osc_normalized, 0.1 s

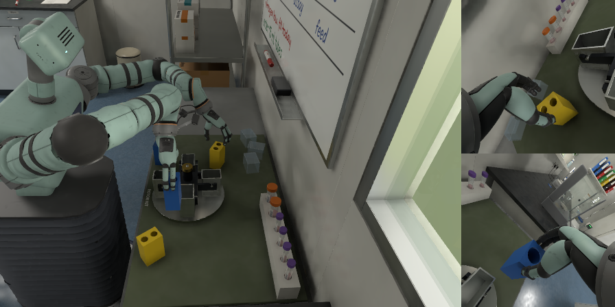R 456 -207 232, 0 -1 -100, -1 -100 1, 51, tips 13 8 105, 18 72 105, 3 72 105. L 583 105 135, 0 0 -100, -92 39 0, 54, tips 13 -6 105, 18 -72 106, 4 -73 106. Base. Camera 549 -839 801, 7 79 -61, 100 -6 4

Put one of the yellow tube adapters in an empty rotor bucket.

[0.049, 0.113, -0.019, 0.000, 0.000, 0.000, 0.09, 0.000, 0.000, 0.000, 0.000, 0.000, 0.000, 0.000, 0.000, 0.000, 0.006, 0.007, -0.005, -0.001, 0.004, -0.010, -0.33, 0.000, 0.000, 0.000, 0.000, 0.000, 0.000, 0.000, 0.000, 0.000, 0.000, 0.000, 0.000]
